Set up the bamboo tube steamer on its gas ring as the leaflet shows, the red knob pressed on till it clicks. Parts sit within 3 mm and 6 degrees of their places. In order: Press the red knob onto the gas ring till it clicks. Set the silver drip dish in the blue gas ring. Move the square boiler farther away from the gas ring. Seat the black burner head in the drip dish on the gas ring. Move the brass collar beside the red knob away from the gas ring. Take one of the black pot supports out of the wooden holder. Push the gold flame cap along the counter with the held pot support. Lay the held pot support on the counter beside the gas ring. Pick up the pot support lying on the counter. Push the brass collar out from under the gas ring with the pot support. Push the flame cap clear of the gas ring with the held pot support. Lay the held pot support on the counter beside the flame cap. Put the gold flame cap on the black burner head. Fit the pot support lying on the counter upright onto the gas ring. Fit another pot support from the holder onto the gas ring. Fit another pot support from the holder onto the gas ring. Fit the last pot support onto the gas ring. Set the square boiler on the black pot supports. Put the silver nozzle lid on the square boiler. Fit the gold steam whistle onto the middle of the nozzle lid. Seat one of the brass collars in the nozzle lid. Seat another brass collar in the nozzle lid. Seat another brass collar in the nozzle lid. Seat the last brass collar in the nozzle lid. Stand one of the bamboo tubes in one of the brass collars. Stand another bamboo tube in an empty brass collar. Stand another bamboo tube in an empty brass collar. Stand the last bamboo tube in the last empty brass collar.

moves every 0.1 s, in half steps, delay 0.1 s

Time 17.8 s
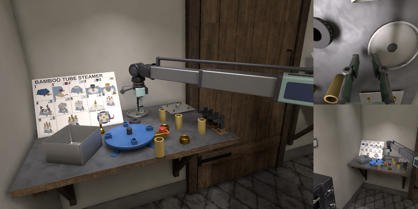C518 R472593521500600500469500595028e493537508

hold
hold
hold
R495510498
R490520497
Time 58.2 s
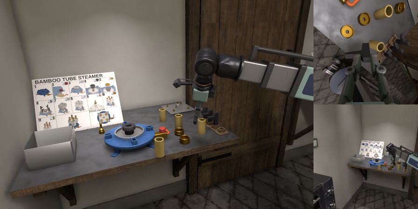C518 R537567440500587550525452584020e560524407

R456504471523464481500
R458504470523464480500
R458504470524466479500
R457504468524466479500
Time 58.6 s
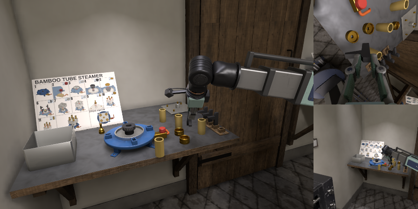C518 R530568436498580560504440580020e555527400

R456502471524466479500
R459504472523470480500
R472502480516478484500
R486500490
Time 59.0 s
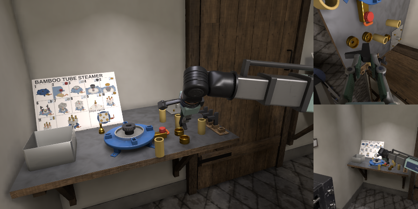C518 R522569430495570571478430568020e549533389

hold
hold
hold
R486502490510490492500
R470502481520480485500
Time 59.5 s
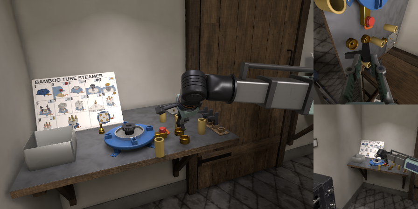C518 R521569429494569572474429565020e549533388

R458504470526472478500
R455502469526472476500
R457504468525472474500
R455504469527472474500
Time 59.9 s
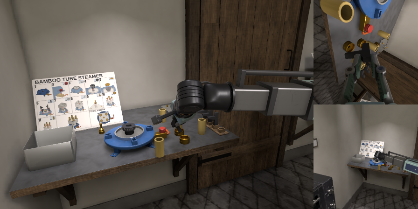C518 R514570425491559581455425549020e543539380

R455504469529472473500
R455504469529472473500
R455504467529474473500
R453504468529474473500
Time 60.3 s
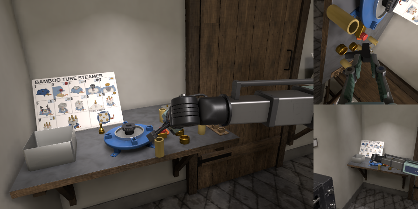C518 R506571419485546587437428528020e539545372

R452504466529476473500
R452504466529476473500
R452504466531478472500
R450506464531478474500
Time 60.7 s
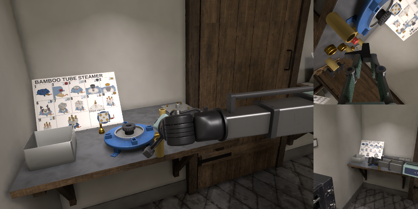C518 R498571413479534592423436505020e534552365

R450508464531480472500
R450512464531480472500
R449516463533482472500
R450524464532482470500
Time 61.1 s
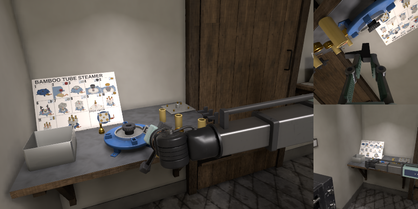C518 R490573408473522594415449487020e530558360

R452532466532484470500
R457542468532484470500
R466552476531486468500
R475564483531488468500
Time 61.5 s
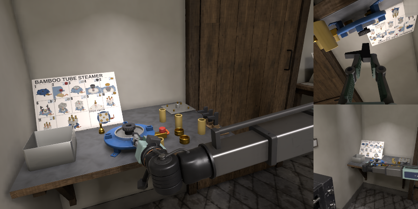C518 R482578402466510594410469470020e525569354

R487572492528492469500
R495580498522494473500
R500576506514498480500
R502568512508500487500
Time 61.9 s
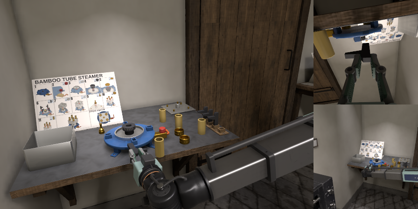C518 R478590400461500592408492461020e524584353

R503550520503502490500
R506534523
R504518518
hold
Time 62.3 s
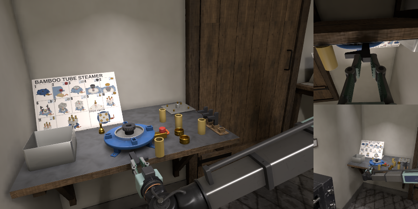C518 R479600403462500592408500462020e524593355

R501502502500502500500
hold
hold
R500504500
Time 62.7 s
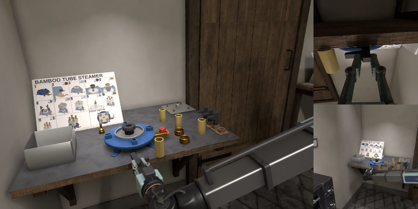C518 R479601404462500593407500462020e524594356

R499506504
R495506516
R488502534
R480500551
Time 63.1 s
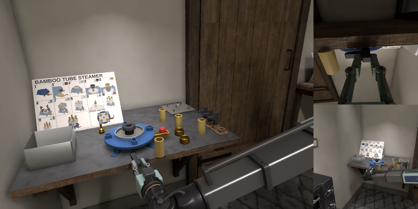C518 R479602405462500593407500462020e523594358

R475500564
R472500567
R475500568
R476500559
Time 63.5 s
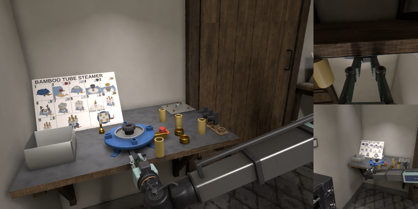C518 R474602416463500593407500463020e519595368

R482498551
R484498539
R487498536
R488500532
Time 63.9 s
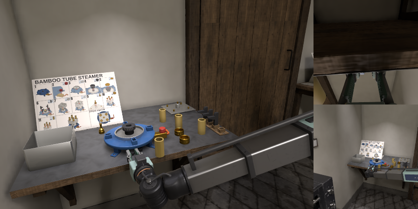C518 R471602424463500593407500463020e516595374

R488500527
hold
R494498508
R492498503502496499500
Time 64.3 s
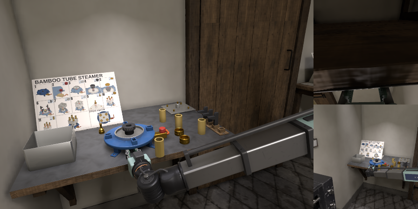C518 R469602429463500593407500463020e514595378

R488498502502490499500
R484500501502484499500
R481500500500482500500
R482500498500480500500
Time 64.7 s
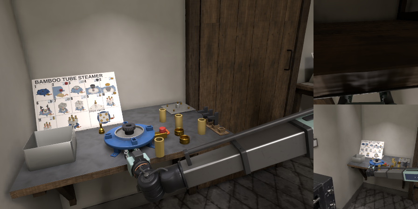C518 R467602429457500590410501457020e516595380

R486500496500482500500
R490500497500484500500
R492500496500488500500
hold
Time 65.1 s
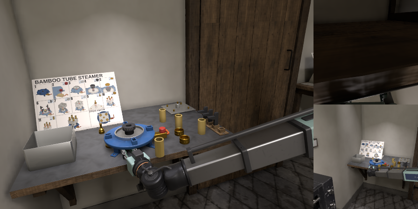C518 R465602429449500586414500449020e518595381

R501498496
R509498484
R521498468
R534500450
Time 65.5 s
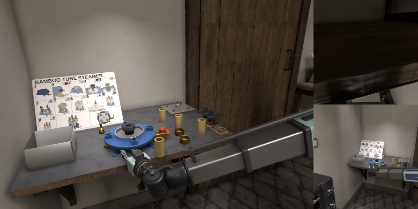C518 R465602427446500584416500446020e520594380

R542500437
R545500429
R545498429
R544498430
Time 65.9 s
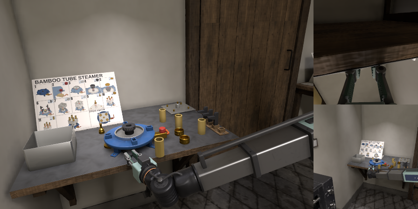C518 R472602416446500584416500446020e527594370

R543498434
R534500446
R526500459
R516500478
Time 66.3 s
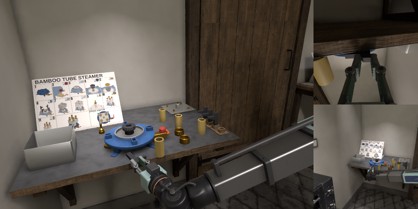C518 R478602406446500584416500446020e532594363

R507498489
hold
hold
hold
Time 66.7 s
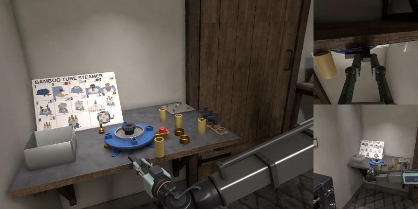C518 R480602403446500584416500446020e534594360

R500482500501500504500
R503460501500500506500
R508430504499500511500
R515408507496502514500
R531398517497506516500
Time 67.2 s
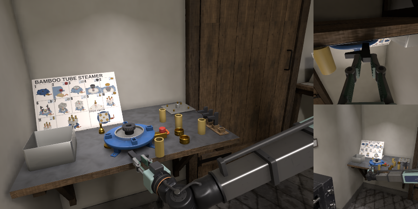C518 R481594404446499584416497446020e535586361

R549398525496510518500
R573416538497514516500
R590440547498516511500
R603470553498518507500
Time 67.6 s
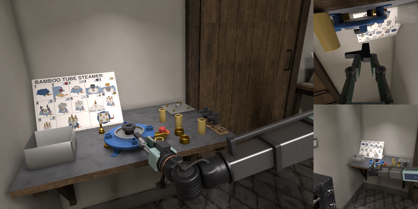C518 R488579408451497587414488451020e540576363

R608496556499518503500
R603528553499518498500
R593554548500518494500
R573580538502516489500
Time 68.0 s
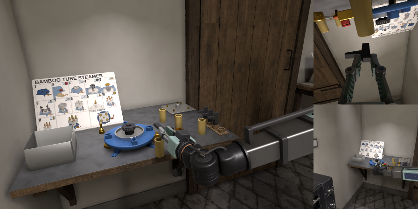C518 R508578418461497592409486461020e555576370

R552596527503512484500
R531596517502508482500
R518586509501506485500
R508566504501502489500
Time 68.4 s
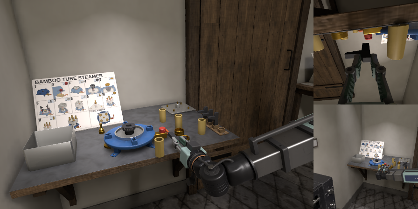C518 R517594423467498594406495467020e559588373

R503548501499502492500
R500526500501500496500
hold
hold
